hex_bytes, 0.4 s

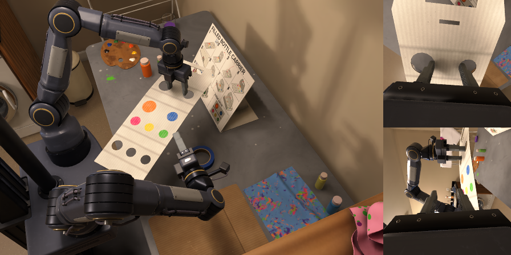R -102 846 587, -37 0 93, 11 99 5, 45. L -121 912 868, -1 100 1, 86 1 -51, 56. Base. Camera 1250, -6 80 60, 100 8 0

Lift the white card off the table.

800800800800800800979760ADA6407F7808C84956800800800
